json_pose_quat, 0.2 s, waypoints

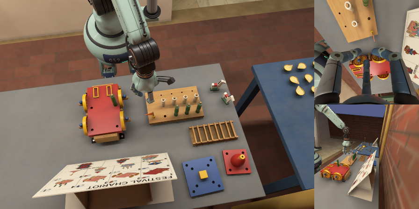R 402 114 184, 0 -2 -100, 69 -72 1, 29, tips 0 -23 146, 20 12 147, -20 11 147. Base. Camera 854 90 968, -45 7 -89, 16 99 -1
{"arm": {"position": [0.402, 0.114, 0.184], "rotation": [0.008, 0.928, 0.373, -0.005], "gripper": 0.029, "thumb": [0.000, -0.023, 0.146], "index": [0.020, 0.012, 0.147], "middle": [-0.020, 0.011, 0.147]}, "base": [0.000, 0.000, 0.000]}

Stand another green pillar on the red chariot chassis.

{"arm": {"position": [0.417, 0.169, 0.168], "rotation": [0.002, 0.947, 0.320, -0.003], "index": [0.020, 0.011, 0.146], "middle": [-0.020, 0.012, 0.147]}}
